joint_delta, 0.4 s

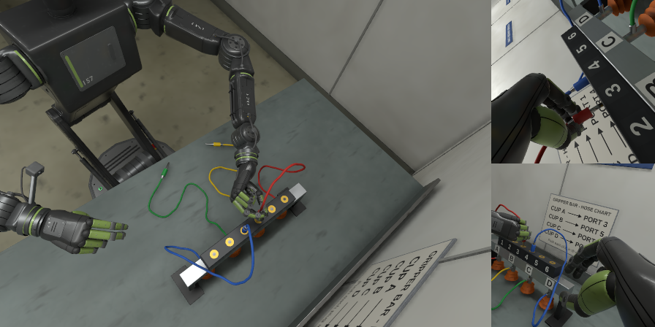R joints 118 87 -123 119 -94 6 -157, 502 -272 237, 47 53 -71, 78 14 61, 26, tips 15 26 125, 24 67 125, 7 67 125, -10 40 66, -21 39 59. L joints 83 22 -92 67 20 1 -23, 731 -13 214, 98 -16 -11, 17 98 5, 0, tips 13 -36 123, 23 -49 125, 4 -43 122, -10 -42 56, -22 -41 51. Torso joints 421. Base. Camera 782 -275 919, -22 44 -87, 76 64 12

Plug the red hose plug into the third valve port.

R500499500499501499500499t500500500m500501500r500500500l500500500 L605469342473572518589500t504480493i497513495m501502498r500500500l500500500 B500500500
